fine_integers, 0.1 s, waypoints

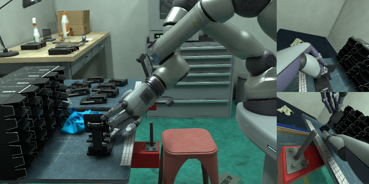R 565 -102 756, 20 12 -97, 83 50 23, 34, tips 61 114 81, 33 158 106, 5 171 110, -22 160 106. L 636 20 912, 77 -30 -57, -31 -95 8, 0, tips 16 -41 137, 23 -56 138, 6 -55 136, -12 -53 134. Camera 646 730 1225, -14 -94 -32, -99 16 -4
56516,-10213,75582,14754,26176,3048,3388,6074,11421,8135,3343,15843,10592,550,17076,10992,-2221,15996,10620,63598,1959,91216,25833,-3507,13322,0,1634,-4074,13668,2282,-5631,13844,550,-5527,13551,-1190,-5259,13396

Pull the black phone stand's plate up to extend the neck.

55849,-10571,74139,15030,26688,1944,1896,6082,11406,8194,3242,15437,11007,550,15079,12894,-2218,15778,10872,63771,2172,92888,25826,-3533,13327,0,1945,-6373,12760,2184,-3955,13137,550,-5366,13465,-1153,-5254,13395
